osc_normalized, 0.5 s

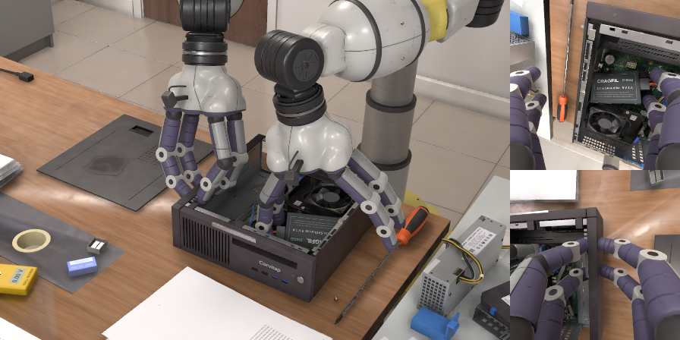R 1000 116 80, 30 22 -93, 11 -98 -19, 9, tips 28 -19 234, 29 16 232, -29 19 232, -29 -7 232. L 938 366 74, -14 22 -96, 27 -93 -26, 202, tips 30 116 234, 29 -115 234, -29 -116 235, -29 115 235. Camera 1924 924 930, -67 -50 -55, -61 79 2

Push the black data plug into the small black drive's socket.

[0.004, -0.004, 0.000, 0.000, 0.000, 0.000, 1.00, 0.000, 0.000, 0.000, 0.000, 0.000, 0.000, 0.000, 0.000, 0.000, 0.000, 0.000, 0.000, -0.004, 0.007, -0.003, 0.000, 0.000, 0.000, -1.00, 0.000, 0.000, 0.000, 0.000, 0.000, 0.000, 0.000, 0.000, 0.000, 0.000, 0.000, 0.000]
